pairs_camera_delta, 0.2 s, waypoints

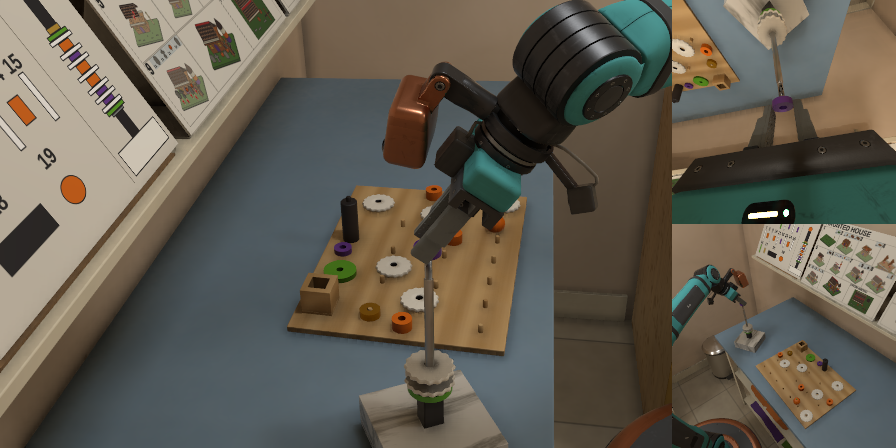R 90 15 841, -51 68 53, -17 52 -84, 26. Camera 1564, -7 -85 -52

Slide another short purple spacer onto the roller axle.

position x=+2 y=+22 z=+13 rotation rx=+0.2 ry=+0.2 rz=-0.3 grip=-26
